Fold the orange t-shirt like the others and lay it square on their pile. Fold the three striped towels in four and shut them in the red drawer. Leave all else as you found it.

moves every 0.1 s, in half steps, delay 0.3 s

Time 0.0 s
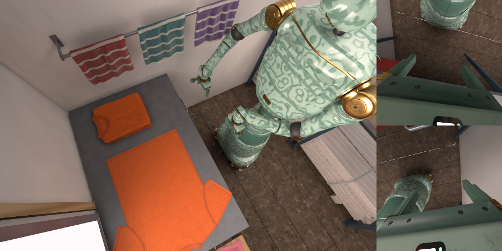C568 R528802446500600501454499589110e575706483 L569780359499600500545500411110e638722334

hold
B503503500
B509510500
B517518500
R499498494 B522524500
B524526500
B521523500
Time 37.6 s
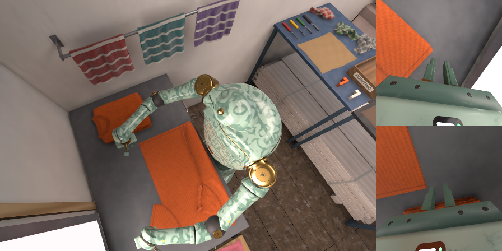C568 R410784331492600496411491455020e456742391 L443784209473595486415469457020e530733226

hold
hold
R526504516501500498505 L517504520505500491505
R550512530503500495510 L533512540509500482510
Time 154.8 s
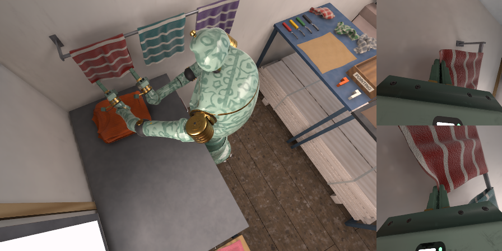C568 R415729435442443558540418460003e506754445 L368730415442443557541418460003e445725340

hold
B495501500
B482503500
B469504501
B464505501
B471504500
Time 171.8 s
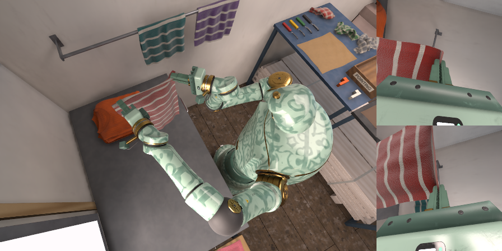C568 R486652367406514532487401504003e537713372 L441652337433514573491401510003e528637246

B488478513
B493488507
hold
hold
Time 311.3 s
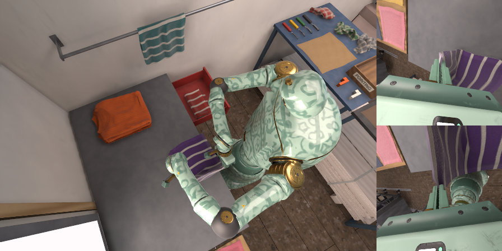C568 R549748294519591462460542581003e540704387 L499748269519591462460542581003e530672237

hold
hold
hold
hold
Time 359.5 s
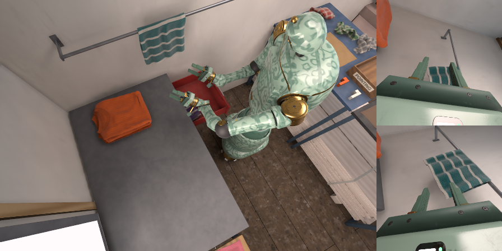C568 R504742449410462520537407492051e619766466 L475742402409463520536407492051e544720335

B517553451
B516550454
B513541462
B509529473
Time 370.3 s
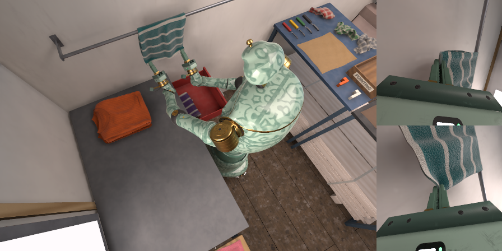C568 R490729472452436559541423450003e588761431 L441731450448436557543423453003e490734357

R506470491492494493500 L504468492494498492500e484522452
R511450484488490487500 L506444485489498488500
R513438480485486484500 L510432480486498488500
R511436482484484482500 L510430483485498486500
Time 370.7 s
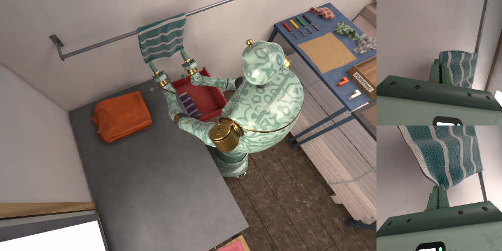C568 R490727472449438560540421453003e590762431 L441728450446439558541421455003e491740352

R510436483484484482500 L509432486485500486500
R511436484486484485500 L508434487485500486500
R512436486489482486500 L506436488485498486500
R510438487491480484500 L506440491485498486500e480484490
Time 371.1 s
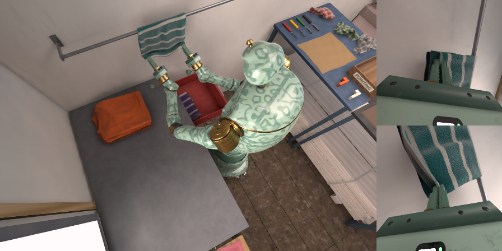C568 R492714468435454560534411468003e594765423 L443714446440451563533413464003e485741339

R505440486490476483500 L507440492485498486500e476476495
R504438485488474481500 L504434489484496485500e477470502
R506434481489472478500 L505430486482496483500e474464509
R507432480489472478500 L506430488482498483500
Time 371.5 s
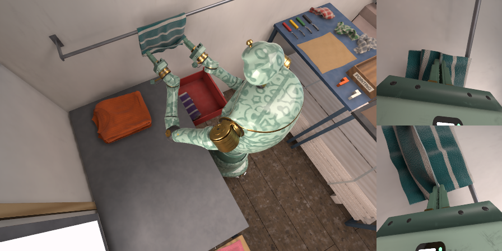C568 R495700466423466553528406480003e594763431 L444700444435465567524406474003e481738336

R506436478487474480500 L507436490482502483500
R506436475490478480500 L507438490481510484500
R508436474492484479500 L509438488482518486500
R507434472493488480500 L509434486483526488500
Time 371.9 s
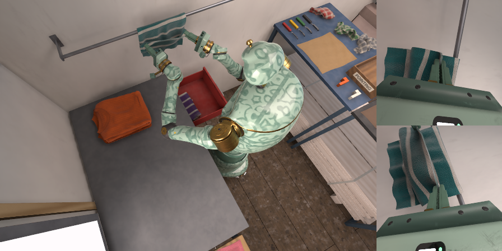C568 R496684461409484538515401493003e587753450 L446684441431483571512401488003e475730339

R507434472493492480500 L510434483482530489500
R507436470493494480500 L508436481482532489500
R510440467493494480500 L507438480483532488500
R510446467496494481500 L508446481484532489500
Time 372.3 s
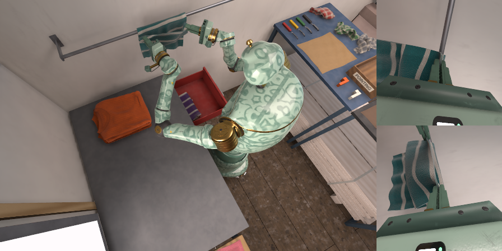C568 R497671456405497531503400498003e571740456 L447672438443497582504400499003e467716335

R510458467496494481500 L511456482483532490500
R510474467494494479500e450436483 L512472483482530489500
R512486466493500480500e469438498 L514484485484526489500
R513496468492514483500e490432527 L512494486485516494500
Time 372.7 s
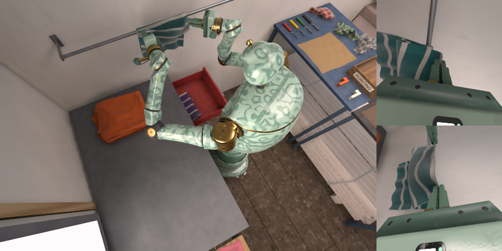C568 R499660449404511527489401502003e554723453 L449660434463511592498401511003e462700328

R513498468495524486500e521400574 L510498487485508496500
R515500466493528488500e558340611 L510502490484506495500
R517506470492532486500e581292602 L513502490484506495500
R522510473490534483500e581280552 L514502489485504496500e500486500
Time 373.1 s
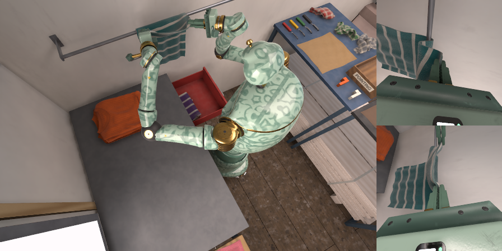C568 R502658441409524534478403508003e552707460 L451658431476524594495403523003e461693325

R523510470488532484500e565298496 L513502488485504496500e498472494
R524508465488532484500e552322456 L513502490485504496500
R524506462488534484500e538348431 L513500490485504496500
R524504459489534486500e531370414 L515502494483506498500
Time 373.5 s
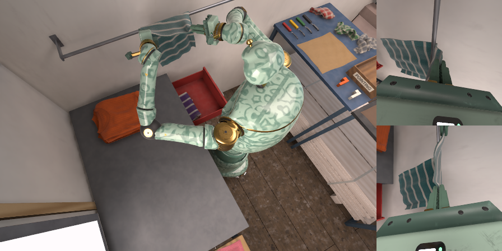C568 R505659435422534553472406520003e568663471 L454659429480535592493406534003e460688324

R524504462490530487500e525400416 L514502495485506496500
R515500476494518492500e516446448 L508500497490502497500
L504500499
hold
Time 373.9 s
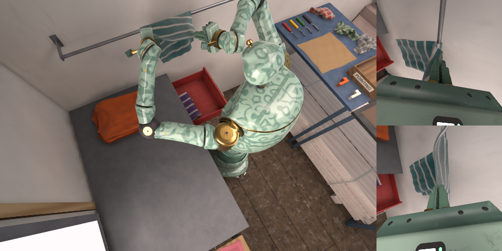C568 R510661427441545567470411534003e574635455 L456659427484545588492411545003e461682325

hold
hold
B499500502
B493501512
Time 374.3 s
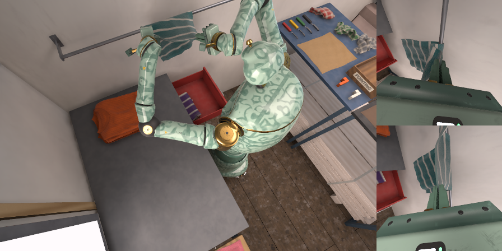C568 R510661426444547568469412536003e575633452 L456660428485547587492412546003e461682325

B485502526
B476504541
B468504554
B462505564
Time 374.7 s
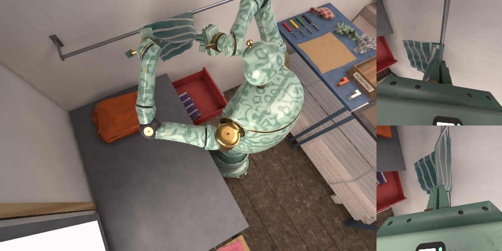C568 R509661422441547566468412535003e574633450 L456660422482547586490412546003e464682319

B458505570
L504498500 B457505571
B458504570
R503500501 B461504567
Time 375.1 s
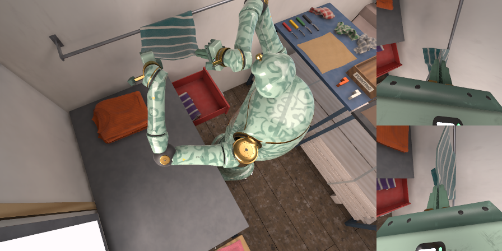C568 R511661395430547554462412528003e568633435 L458660385466547582482412543003e484682286

B466504558
B473504546
B481503532
B490501517
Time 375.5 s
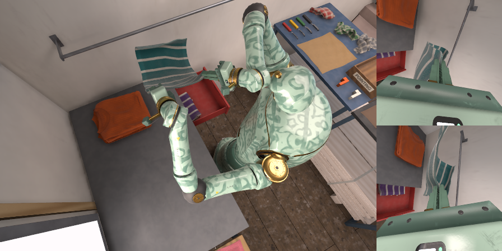C568 R517660368421547539458412520003e566633419 L468659348451547573474412539003e513682257

hold
hold
hold
hold
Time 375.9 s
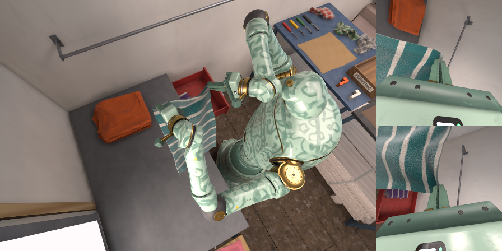C568 R521660360418547534457412518003e565633414 L472659337446547570472412537003e523682248

hold
hold
hold
hold
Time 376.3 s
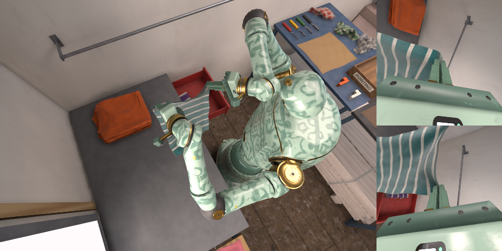C568 R520661361419547534457412518003e565633414 L472659337446547570472412537003e522682249

hold
hold
hold
hold
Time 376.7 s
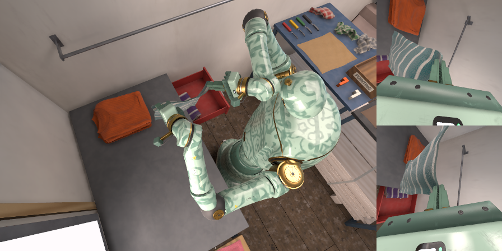C568 R520661361419547534457412518003e565633414 L471660337446547570472412537003e522682249

hold
hold
hold
hold
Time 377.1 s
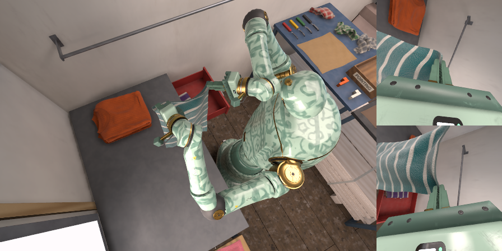C568 R520661361419547534457412518003e565633414 L471660337446547570472412537003e522682249

hold
hold
hold
hold
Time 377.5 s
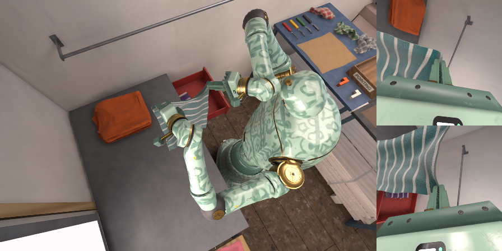C568 R520661361419547534457412518003e565633414 L471660337446547570472412537003e522682249

hold
hold
hold
hold
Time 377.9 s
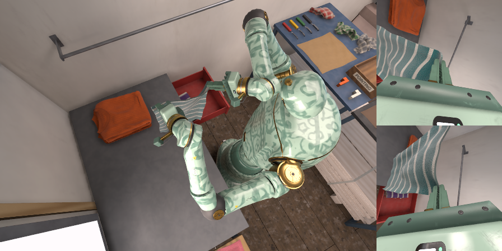C568 R520661361419547534457412518003e565633414 L471660337446547570472412537003e522682249

hold
hold
hold
hold
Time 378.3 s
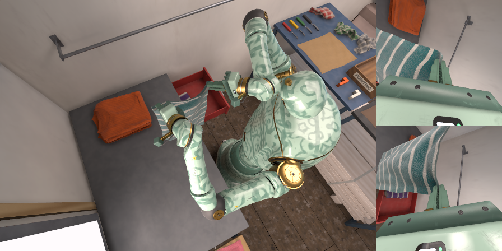C568 R520661361419547534457412518003e565633414 L471660337446547570472412537003e522682249

hold
hold
hold
hold
